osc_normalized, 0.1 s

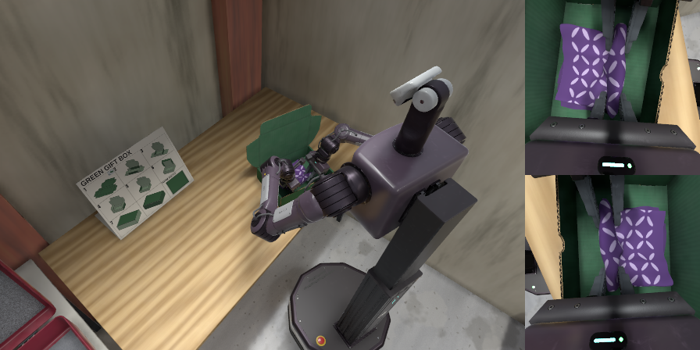R 467 -53 817, 11 37 -92, 99 3 13, 20. L 463 45 818, 16 -34 -93, -99 -6 -15, 22. Base. Camera -292 684 2073, 54 -34 -77, -52 -85 1

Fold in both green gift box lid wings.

[-0.004, -0.007, 0.003, 0.004, 0.015, -0.001, 0.63, -0.003, -0.003, 0.001, -0.001, 0.022, -0.001, 0.59, 0.000, 0.000, 0.000]
